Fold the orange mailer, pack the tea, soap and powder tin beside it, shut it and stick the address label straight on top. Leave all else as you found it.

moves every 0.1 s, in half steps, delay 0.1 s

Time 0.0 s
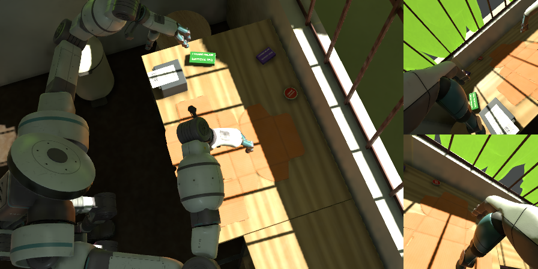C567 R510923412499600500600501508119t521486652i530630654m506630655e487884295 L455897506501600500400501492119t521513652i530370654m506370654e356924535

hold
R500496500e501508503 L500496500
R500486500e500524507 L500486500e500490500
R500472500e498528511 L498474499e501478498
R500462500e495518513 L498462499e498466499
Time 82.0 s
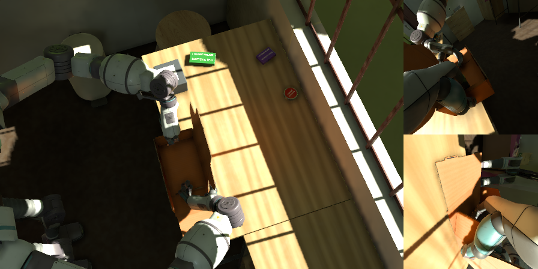C567 R483961391495551586406527478064t522515653i530599654m506600654e443883274 L455957438501600499474501596000t524451651i525428652m509444578e350917502

R497538501
L503552499
R500538500t498506500i510519500
Ri510520500
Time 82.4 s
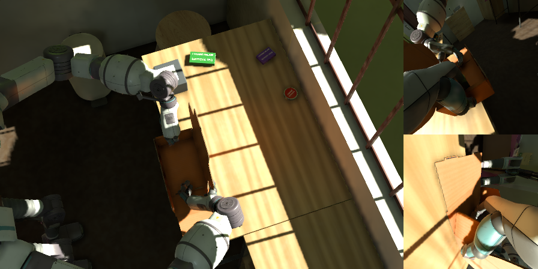C567 R483961391495551586406527478064t521515653i530598654m506600654e443883274 L455957438501600500474501596000t524452651i525429651m509444577e350918502

Lt501475490i502517494
L503546499t500488496i501508498m500500501
Ri510521500 L503536499t501500500i501500500
L503526499t500501500i501500500m500500501
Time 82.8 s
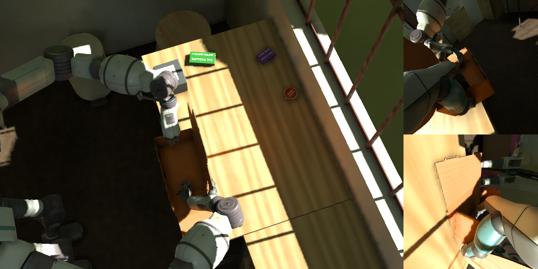C567 R483961391495551586406527479063t521516654i530599655m506600654e443883274 L455958438501600500474500596000t523453652i525429651m509443576e350918502

Rt500505499 L503516499i500499500
R497536501t500504499i511521499 L502504501t500499499i499499500
R497534501 L503496499t500498499
Rt501502500 L504484500t500501499i499497500e503486506
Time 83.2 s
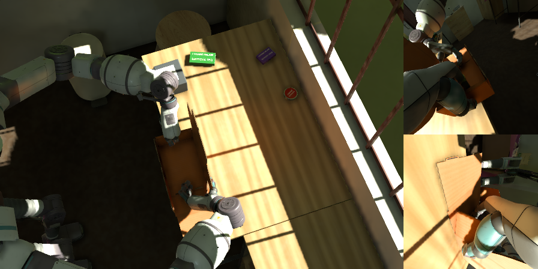C567 R483961391495551586406527478062t520518653i530600655m506600654e443883274 L455958438500600500474500596000t523456652i525427652m509444577e350918502

L504472500t500510500i499489501m500501505
Rt501501500 L505452499t499515501i498486503m500501507
L509432493t498511502i498490503m500502514
Rt501500500 L525434477t498502501i499498502m500501512
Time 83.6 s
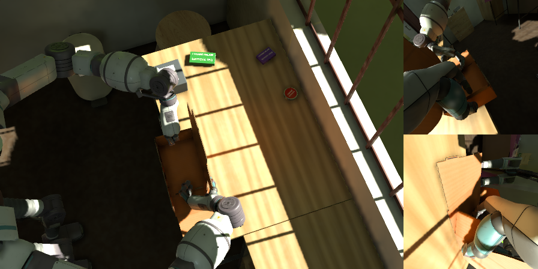C567 R483961391495551586406527478062t521518653i530600655m506600654e443883274 L455949437500600500474500597016t523467652i523416654m509445583e352915503

Ri511519498 L544462452t499496501i500502501
L558494437i501505500
Rt500499500 L559516439t500495499i500503499
L541546457t500490498i501509498m500500497
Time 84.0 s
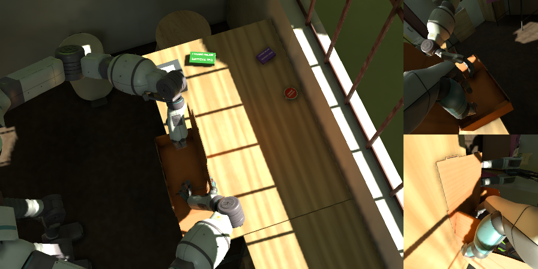C567 R483961391495551586406527478063t522517653i530600654m506600654e443883274 L464942427499600500474500597013t522465654i523417655m509446593e363912498

L521578480t500499500i500501500m499500500
Ri510518500 L507592495t501496499i501505499m500500498e485530489
L503584502t500506501i500497501m500500502
L503564502
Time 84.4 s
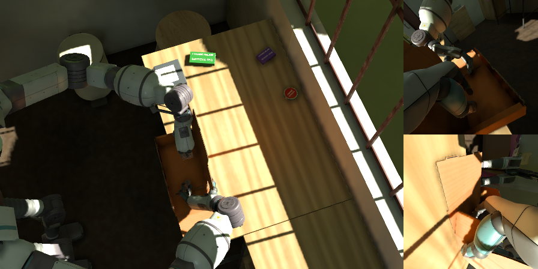C567 R483961391495551586406527478063t522517653i530600654m506600654e443883274 L468956423499600500474500596005t522460652i524422654m508446591e366917492

L504544500i499497501
L503526499
Ri510518500
hold
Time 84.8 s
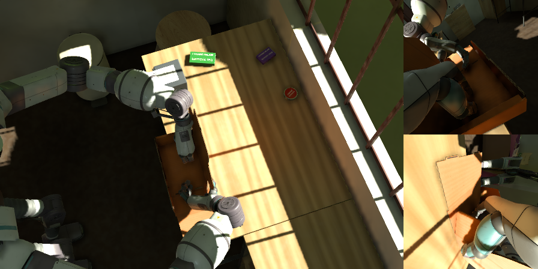C567 R483961391495551586406527478063t522516653i530600654m506600654e443883274 L468964423500600500474500596012t521465653i523419655m509446593e364920491

hold
L502506501
Ri510518501 L502512501
Rt500499500 L504518500
L503522502
L503526502
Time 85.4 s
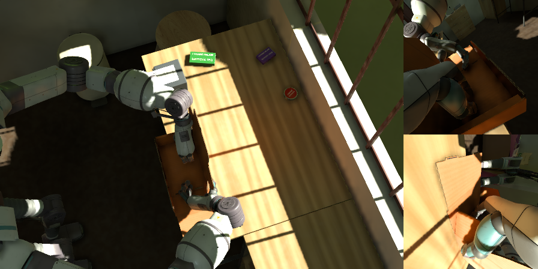C567 R483961391495551586406527478063t522516653i530599655m506600654e443883274 L468964423500600499474501596011t521465653i523420654m509446593e364921490

L502530504
Ri510520499 L502532504i500498501
Rt499501500 Lt500499500
Li500497501
Ri510521498 Li499496501
hold
R506504501500500500500t499500500i510523498m500502500
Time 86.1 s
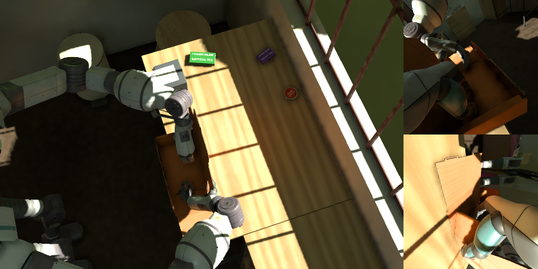C567 R483961391495551586406527478064t521515653i530599655m506600654e443883274 L468964423500600499474501596011t521465653i523421654m509446593e364921490

R504498498498500496500t500499500i510523498 L502534504i499496502
R502496485i508520498 Li499495502
R506492457i507512498
R517488431499502497500t500502500i499505500
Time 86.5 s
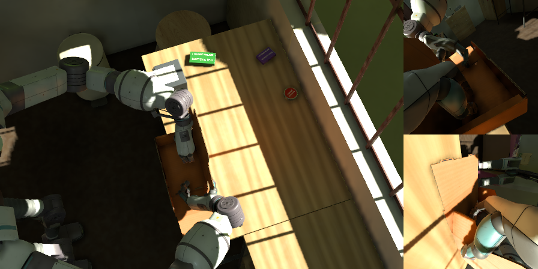C567 R483958389495551586407528478075t521514653i537616654m506602654e443882272 L468964423500600498474502596011t522465653i523421655m509446593e364921490

R526490411t501509500i493490501m500498500 Li499494501
R527488402495500504500t501515499i491480502m500495500e485478454 Li499493501
R520478407481498524500t501522497i494476501m500492499e503472490
R509470422468500546500t499493500i498500500m500502500e516474521 Lt499498500
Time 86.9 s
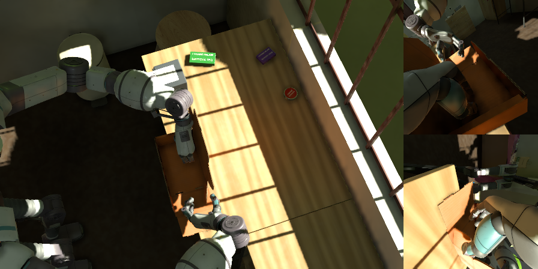C567 R487954370495554584406526478058t522524653i531606655m506599654e440878262 L468964423500600498474502596011t522465653i524421654m509446593e364921490

R499476451468516562500i499505500e515492530 Li498492502
R492492474472536572500i500504500
R488502488476550572500t500495500i500495499m500501500 Li498492502
R489506496481558572500t500498500i500496499m500501500
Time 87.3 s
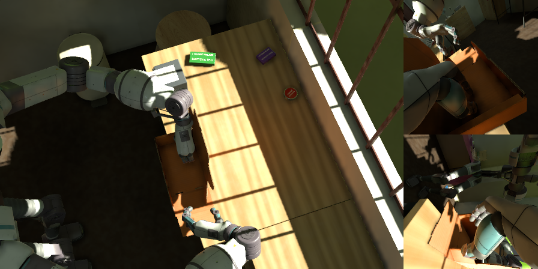C567 R485950359481565574403478494068t521515653i530605655m506601654e441876264 L468964423500600498474502597011t522464653i523420655m509446593e364921490

R489506498482560571500i500498500 L501534503
R491506499482562571500e465518445 Li498491502
R491506499484562572500e462510438
R492506498484562572500
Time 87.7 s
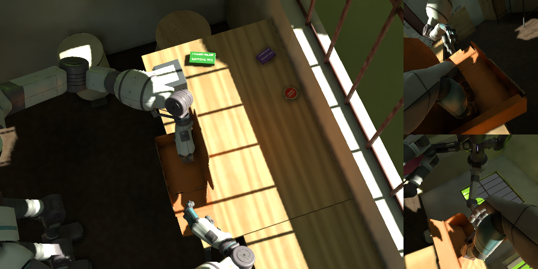C567 R482950359480565573432437538067t521514653i530602655m506602654e436881256 L468964423500600498474502597011t521464653i523421655m509446593e364921490

R494504499485562570500 Lt499500500i498490502
R492506498485562570500 L502532501
R489506498483562569500
R489506498482562571500
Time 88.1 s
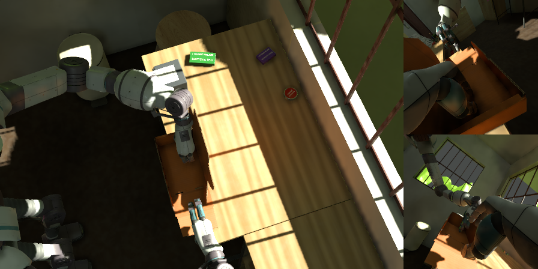C567 R480950358479565573492424565067t521514653i530602655m506602654e426881242 L468964423500600498474502596011t521464653i523421655m509446593e364921490

R489504498482564571500e446470434
R489504496484562567500e448470439 Li498489502
R490502494490560557500e446484445 Li498488501
R489506491495558548500
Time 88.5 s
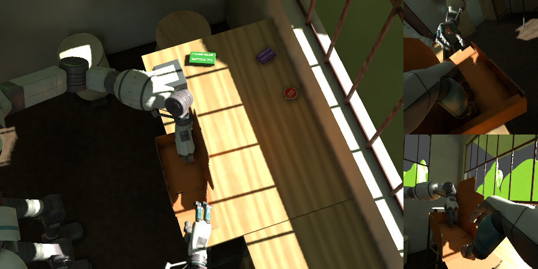C567 R477950357480564574555445563067t521514653i530602655m506602654e416875228 L468964423500600498474502596011t521464653i523421655m509446593e364921490

R492506490497548537500
R495506493498530524500 L502532501t499501500
R499506497497518512500
R501506498498512508500
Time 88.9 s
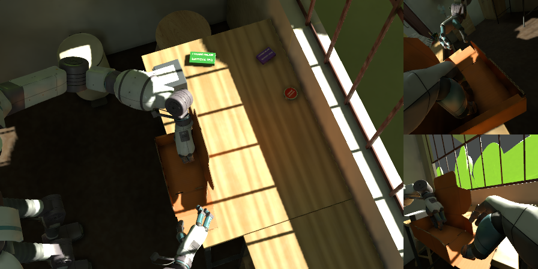C567 R475950355487563577581462544067t521514653i530602655m506602654e406876220 L468964423500600499474501596011t521464653i523420654m509446593e364921490

R500506500500510507500
R502502501500510507500 Lt500497499i500499500m500500499
R503504499500510507500 Lt501493498i501504499m500500496
R503504499500510507500 Lt501490498i501508499
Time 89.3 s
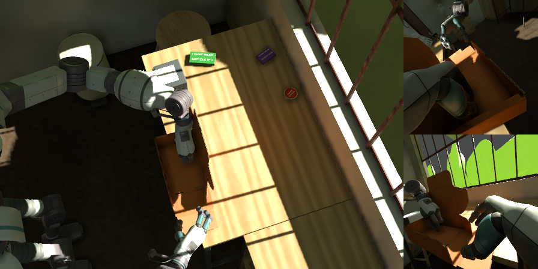C567 R475950355490563577586467538067t521514653i530602655m506602654e402879218 L468964423500600499474501596011t521464653i523420654m509446593e364921490

R501506498498510508500 Lt501486497i501512498m500500496
R501504498498510508500 Lt501486496i502513497m500500496
R501502503500508507500 L499532509t500494498i501509498m500500496
R500502504500508507500 Lt499513503i499493502m500501504
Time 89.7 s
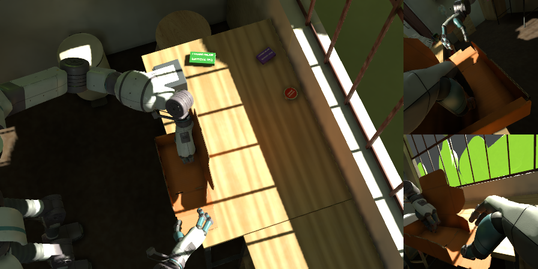C567 R475950354492563578591472532067t521514653i530602655m506602654e397884216 L469964421500600498474502596000t523450649i524426653m509446587e364921490

R500502500499510506500 Li499491503
R498504499498510508500e457556498 L497532512i498490503
R500504500499510509500 Lt499509502i498491503m500499502
R503504499499512509500 L499536506t499507502i498491503m500499501
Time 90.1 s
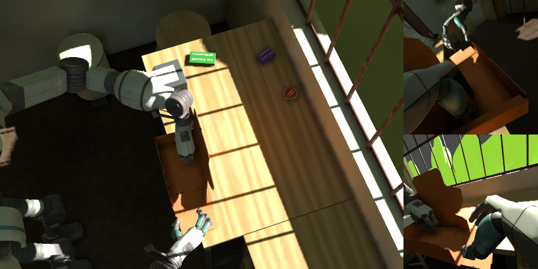C567 R473950354494563578594477526067t521514653i530602655m506602654e390893215 L468964422500600498474502596005t522460652i524422654m509447592e364921490

R500504496499520513500e456556504 Lt499507502
R498504496498526520500 L500536507t499507501i498490502
R498502496498532524500e453564512 L500534507t499507501i498489502
R498502496498532524500 Lt500508501i498488502
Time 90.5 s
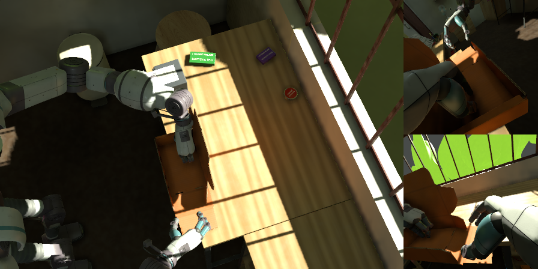C567 R473950353498563578599489511067t521514653i530602655m506602654e381905216 L468964422500600498474502596008t521463653i523422655m509446592e364921490

R498502496498528520500
Li498488502
R502504504498504503500 Li498488502
Li498487502
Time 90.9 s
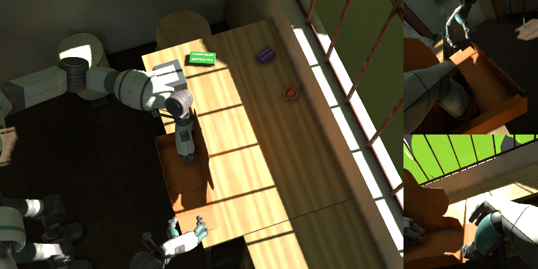C567 R472950351504564577600500496067t521514653i530602655m506602654e375914219 L468964423500600498474502596011t521466653i523421655m509446593e364921490

Lt500504501
Ri500501500
Rt500495501i498507501m500490497 Li498486502
Rt501485501i496515501m501472482
Rt501480501i493523499m502455455
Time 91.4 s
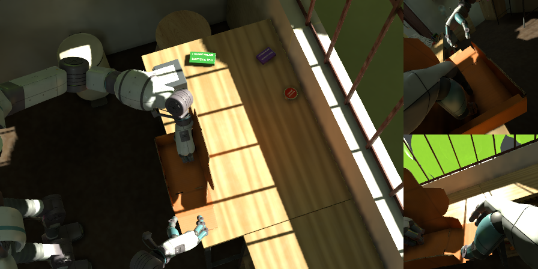C567 R472950352504564576600500496069t521512654i529606656m506597653e375914219 L468964423500600498474502597011t521465653i524421655m509446593e364921490

Rt501480499i494521497m502465448 L501534503i497486502
Rt500485498m502482463 Li497485502
Rm501495485
Rm501498492 Lt500504502
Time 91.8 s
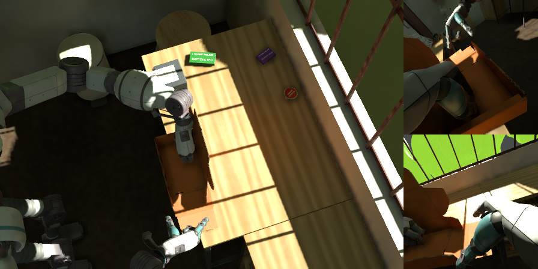C567 R472950352503564576600500496084t522488652i522629653m508555599e375914219 L468964423500600498474502597011t521465653i523421655m509446593e364921490

Rm500500494
R504518505 Lt500504501i497484502
R503550515
R499570530 L502534501
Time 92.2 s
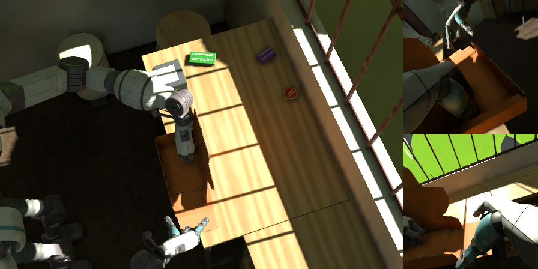C567 R472952352503564576600500496086t521486652i522629653m508555593e375915220 L468964423500600499474501597011t521464654i523420655m509446593e364921490

R497558545
R501532554 L501532503
R514518552
R528512544
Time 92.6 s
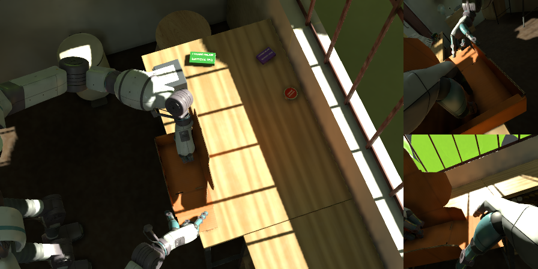C567 R471961362503564577600500496085t521486652i522629653m508555593e373927228 L468964423500600499474501597011t521464653i523420655m509446593e364921490

R547506534500498500500e543512534 L502532501
R557504529500496500500e550498529
R559502525500496500500e552492526
R548504526500488500500e555480516
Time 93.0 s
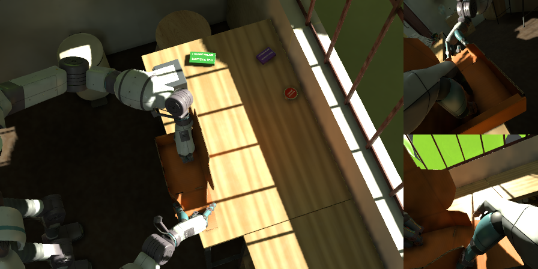C567 R480962369502564577600500498087t521485651i522629653m508555593e381931236 L468964423500600499474501597012t521465654i523419655m509446593e364921490

R527506525499476502500 Lt500505500i497484502
R514504520499470502500t500504502i499497501
R501502510500476500500i499494502
R495502501500484500500i499491501
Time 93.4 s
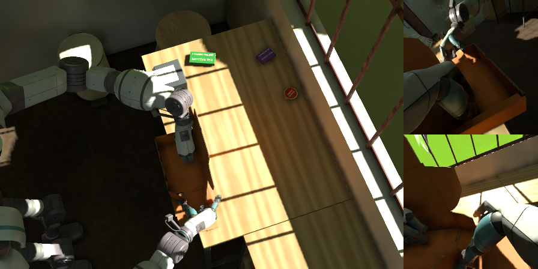C567 R484962374489564576599500515085t521486652i522628653m508555593e395922237 L468964423500600498474502597014t521467653i523419655m509446593e364921490

R488504497500488500500t501499500i500490501 Lt500502501
R484502495500492500500i500495500 Lt500501501
R481504496499494502500i500496500
R483504497499494502500t501510503i500496501 Lt500500501
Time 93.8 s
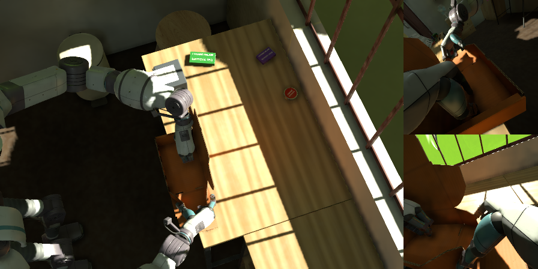C567 R480962373483564575597499522080t521486652i521617655m508555593e398916234 L468964423500600498474502597014t521467654i523419655m509446593e364921490

R485504498500494500500t500512503i500494501m500500498
R483506509502494501500t500513503i500493501m500500496 Lt501500500i497485502
R486506529i500493501 Lt500500499
R489504547i500493501m500500497
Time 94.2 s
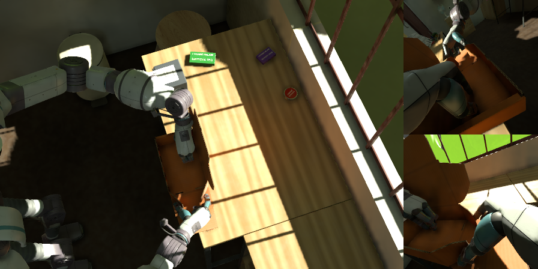C567 R476962374480564574596500526065t521498655i521612656m508555590e397914233 L468964423500600499474501597014t521466654i523419655m509446593e364921490

R488504556t501499500i501498500m500500498e508536535 Lt500499500
R489504558t502500500i501502500 Lt500499500i497485502
R488504560
R486504564500500500500t506503501i501502500 Lt500498500
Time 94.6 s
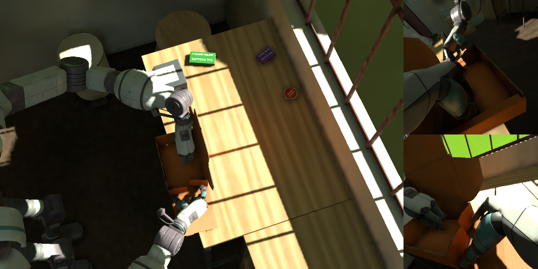C567 R473962383479564574596500527065t515496654i521608656m508555588e399920238 L468964423500600498474502597013t521466653i523419655m509446593e364921490

R487506566t507508502i501499500
R489506558i501498500 Lt501498500
R496506539t510513504i500499500m500500499 Lt501498500
R499506518t506507501i500498499
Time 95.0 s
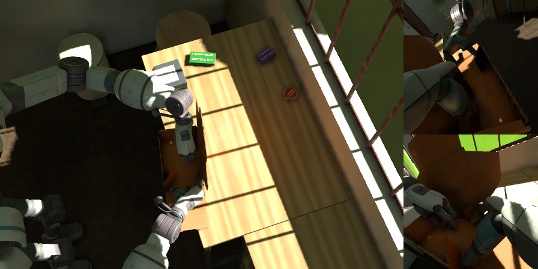C567 R470962394478565573596500529059t517501655i522606656m508555588e400926246 L469964423500600498474502596012t521465653i523419655m509446593e364921490

Rt503505500i500497499
Rt502505500i500497500m500500499 Lt502499500
Rt501508499i500498500m500500498 Lt502500500
Rt501509499i500498500m500500497
